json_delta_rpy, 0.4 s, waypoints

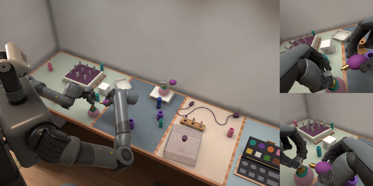R 496 120 123, -49 36 -79, 60 80 0, 25, tips 17 25 123, 25 67 125, 6 66 124, -13 42 57. L 429 174 122, 21 -15 -97, -60 -80 -1, 11, tips 17 -34 123, 25 -63 124, 6 -61 124, -14 -43 56. Base. Camera -27 -863 1230, 44 58 -68, 81 -59 3

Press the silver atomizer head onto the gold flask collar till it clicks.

{"right": {"position": {"x": 0.1, "y": -0.3, "z": 0.1}, "rotation": {"roll": 0.0, "pitch": 0.0, "yaw": -0.1}, "grip": 0.11, "thumb": {"thumb_x": 2.8, "thumb_y": 27.5, "thumb_z": -9.2}, "index": {"index_x": -0.9, "index_y": -14.4, "index_z": -4.2}, "middle": {"middle_x": 0.0, "middle_y": -13.3, "middle_z": -5.1}, "ring": {"ring_x": 0.2, "ring_y": -0.8, "ring_z": 0.4}}, "left": {"position": {"x": -2.3, "y": 1.2, "z": -0.5}, "rotation": {"roll": 1.5, "pitch": -0.9, "yaw": -3.5}, "grip": 0.00, "thumb": {"thumb_x": 4.6, "thumb_y": -34.9, "thumb_z": -16.5}, "index": {"index_x": -1.0, "index_y": 18.5, "index_z": -7.1}, "middle": {"middle_x": 0.0, "middle_y": 19.0, "middle_z": -9.6}, "ring": {"ring_x": 0.1, "ring_y": -0.1, "ring_z": 0.0}}}
